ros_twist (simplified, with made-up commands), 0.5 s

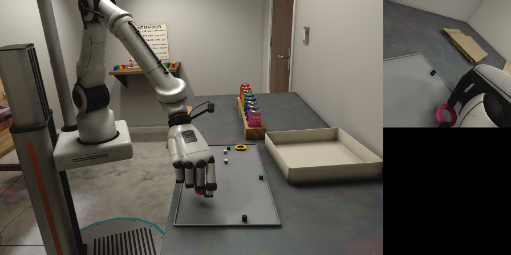R 341 -538 41, 1 -4 -100, 7 -100 4, 20, tips 24 38 154, 24 95 156, 9 62 91, -14 58 81, -31 58 74. Base. Camera 141 -1244 517, 23 90 -36, 96 -27 -6

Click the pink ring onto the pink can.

twist: {linear: {x: 0.155, y: 0.166, z: 0.074}, angular: {x: 0.00, y: 0.00, z: 0.53}}
gripper: {position: 0.005}
thumb: {thumb_x: 0.000, thumb_y: 0.000, thumb_z: 0.000}
index: {index_x: 0.000, index_y: 0.000, index_z: 0.000}
middle: {middle_x: 0.000, middle_y: 0.004, middle_z: -0.004}
ring: {ring_x: -0.001, ring_y: 0.005, ring_z: -0.003}
little: {little_x: -0.001, little_y: 0.001, little_z: -0.002}
cmd_vel: {linear: {x: 0.000, y: 0.000}, angular: {z: 0.000}}
